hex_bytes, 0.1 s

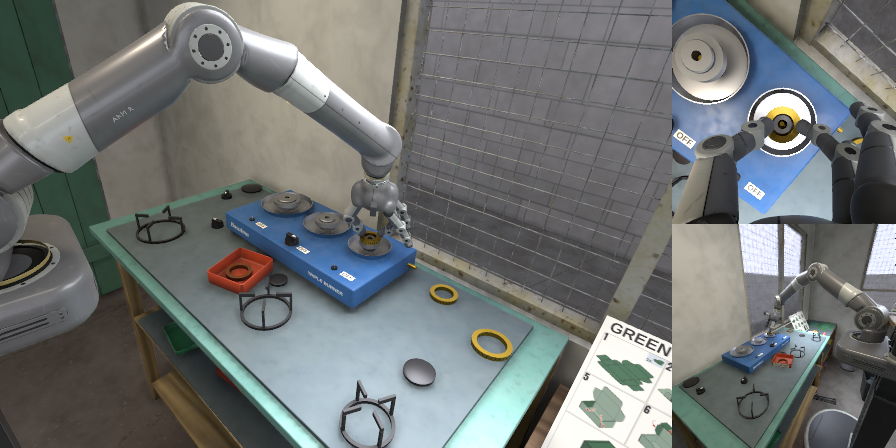R 118 510 907, 5 94 33, 99 -1 -12, 30, tips 0 -26 176, 30 94 176, 0 27 178, -30 98 175. Base. Camera 1515, 2 48 88, 100 -5 0

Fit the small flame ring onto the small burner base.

800800800800800800E708007AF81680085A7DA80085A81A8008527CA800800800
